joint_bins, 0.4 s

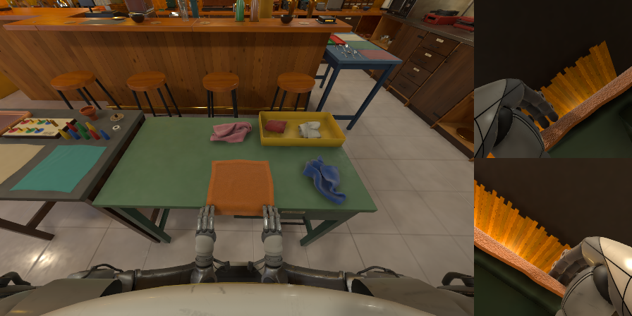R joints 6 32 -81 83 -110 -98 128, 372 -119 774, 99 0 -11, 11 1 99, 59, tips 13 14 134, 25 90 135, 7 90 135, -11 88 131. L joints 7 30 -83 81 -109 -99 127, 372 104 773, 99 0 -10, -10 0 -99, 60, tips 13 -14 134, 25 -91 136, 7 -90 136, -11 -87 131. Torso joints 720. Base. Head 0 50. Camera 129 0 1415, 64 0 -77, 0 -100 0

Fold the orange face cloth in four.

128 128 129 131 127 126 126 119 129 131 128 128 123 128 128 122 128 128 124 128 128 130 128 132 126 128 125 122 129 125 128 128 133 128 128 134 128 128 133 128 128 128 128 128 128 128
